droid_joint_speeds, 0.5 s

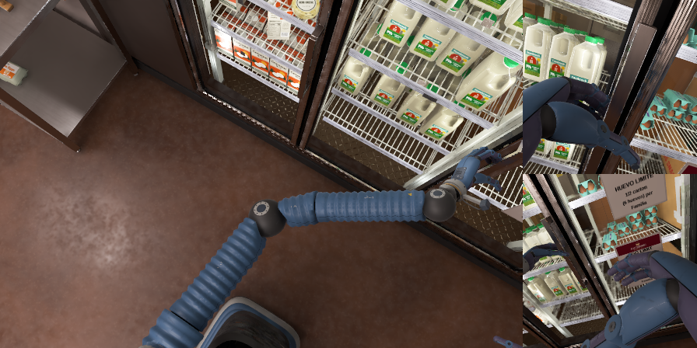R joints 38 45 24 115 75 -89 64, 638 -494 1159, 33 82 -47, 93 -38 0, 116, tips 15 -27 139, 23 111 142, 6 111 142, -11 112 137. L joints 86 -1 -60 68 15 -56 116, 986 -298 1135, 49 -76 -42, -87 -48 -14, 63, tips 15 -2 143, 23 -80 142, 6 -80 142, -10 -81 137. Torso joints 272. Camera 380 122 2298, 21 13 -97, 52 -85 0

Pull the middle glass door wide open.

[0.00, 0.00, 0.00, 0.01, 0.00, 0.00, 0.00, 0.00, 0.000, 0.000, 0.000, 0.000, 0.000, 0.000, 0.000, 0.000, 0.000, 0.000, 0.000, 0.000, -0.07, 0.03, 0.04, 0.20, 0.00, -0.09, -0.05, 0.46, 0.000, 0.000, 0.000, 0.000, 0.000, 0.000, 0.000, 0.000, 0.000, 0.000, 0.000, 0.000, 0.001]
